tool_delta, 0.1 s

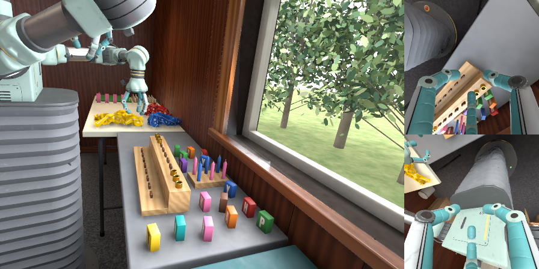R -350 -3 752, -42 87 26, -48 3 -88, 49, tips 0 -33 146, 28 16 147, -28 16 147. L -278 238 1047, 0 100 0, 2 0 100, 49, tips 0 33 146, 28 -17 147, -28 -16 147. Base. Camera 427, 3 29 96, 99 -11 0

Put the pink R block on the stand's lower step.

R556462524508510546501t500500500i500500500m500500500 L500500500500500500501t500500500i500500500m500500500
